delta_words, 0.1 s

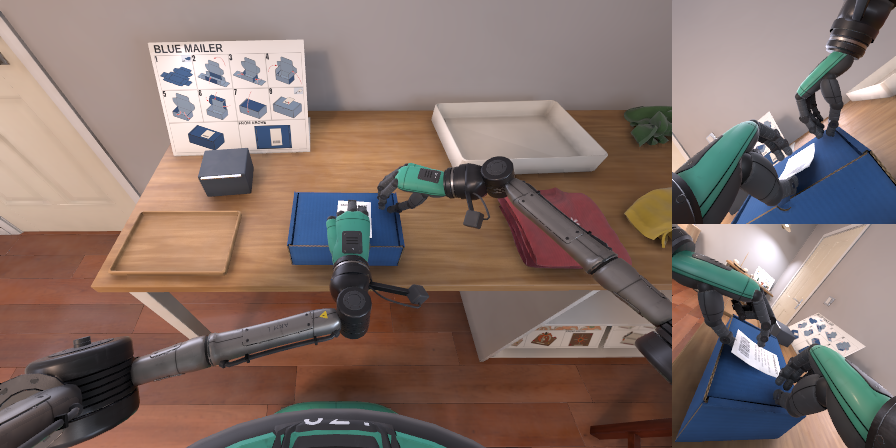R 116 487 431, -41 90 15, -84 -43 33, 5, tips 15 37 124, 21 57 125, 4 57 126, -13 57 121, -28 59 110. L 39 478 370, -2 71 71, -1 71 -71, 29, tips 15 -22 123, 24 -66 126, 7 -66 125, -10 -40 64, -21 -39 57. Base. Head 0 49. Camera 585, 0 79 62, 100 0 0

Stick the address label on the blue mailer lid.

R right 2 down 7 near 1 tipaway 0 open 16t498485502i500500500m500500500r500500500l500500500 L down 1 away 1 tipaway 0 open 3t500503500i500500500m500500500r500500502l501499502 B500500500 E500499
